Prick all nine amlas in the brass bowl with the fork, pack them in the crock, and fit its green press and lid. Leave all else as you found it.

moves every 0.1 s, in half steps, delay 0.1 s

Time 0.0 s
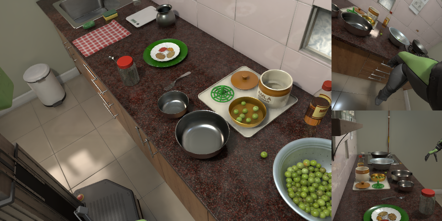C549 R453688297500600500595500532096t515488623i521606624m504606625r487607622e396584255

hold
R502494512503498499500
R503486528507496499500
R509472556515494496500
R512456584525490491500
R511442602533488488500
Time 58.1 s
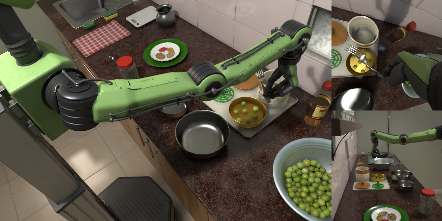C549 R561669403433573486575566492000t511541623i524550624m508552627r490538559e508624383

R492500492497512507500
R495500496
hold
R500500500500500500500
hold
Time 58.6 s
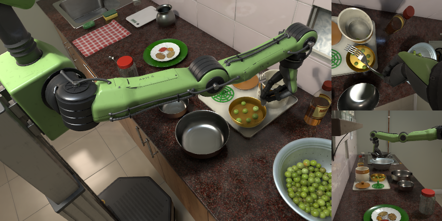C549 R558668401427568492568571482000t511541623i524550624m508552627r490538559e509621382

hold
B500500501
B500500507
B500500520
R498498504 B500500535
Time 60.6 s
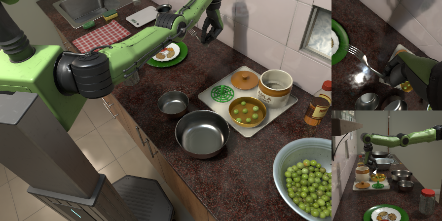C549 R515668491443568454567571522000t511541623i524550624m508552627r490538559e485621447

R502500501
hold
hold
hold
R500516500501502498500
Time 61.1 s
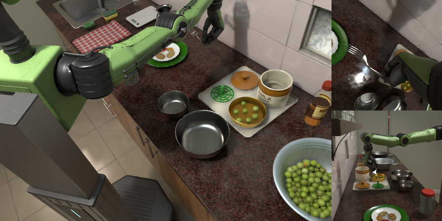C549 R516668490443568454567571522000t511541623i524550624m508552627r490538559e485620447

R499536502500502496500
R498564504499504491500
R500588504502506486500
R498604504503508484500
R497610501505508483500
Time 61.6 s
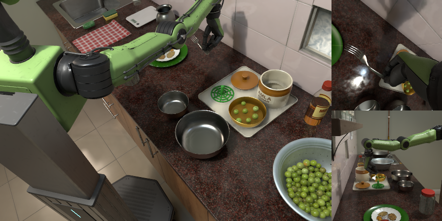C549 R516681491446572456572566520000t511541623i524550624m508552627r490538559e483629446

R496608500507508483500
R494606498509506484500
R494596498507504488500
R496582498507502494500
R497554501505502498500
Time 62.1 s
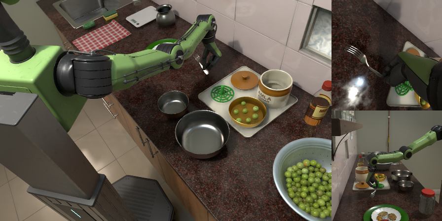C549 R516710491454581463581555519000t511541623i524550624m508552627r490538559e479647441

R499530502
R499514502503500499500
R500506500
hold
hold
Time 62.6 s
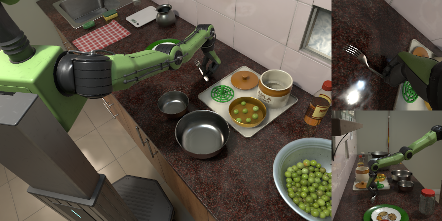C549 R515718491455582465582554520000t511541623i524550624m508552627r490538559e478647442

R500500500
hold
R500500500500502500500t506523490i497491496m497486493
R503498499500514500500t502508498i499497499m499495498
R507494499500524500500t500499500i500501500m500501500
R509492499501518498500t500498500i500502500m499502500
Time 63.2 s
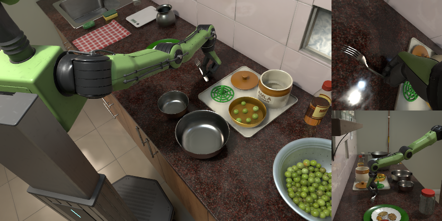C549 R516718491452582469583554514000t511540624i525550624m509553628r490538559e479646442

R508494501t500497499i500503499m500503499
R506496501t500496500i500504500m500504499
R507494503503500499500t502487500i501513501m499514498r500501503
Rt503484501i500518501m499517498r500501505
Rt503488501i500515501m498513499
